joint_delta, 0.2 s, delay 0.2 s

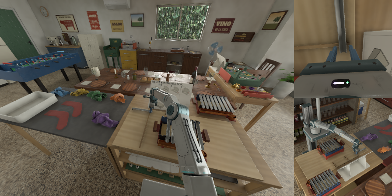R joints -10 70 29 43 -21 68 -61, 726 271 47, 0 14 -99, 100 -2 0, 39. Torso joints 519. Base. Camera 10 168 726, 79 16 -59, 20 -98 0

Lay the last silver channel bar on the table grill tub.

R499507499498499495499471 B500500500
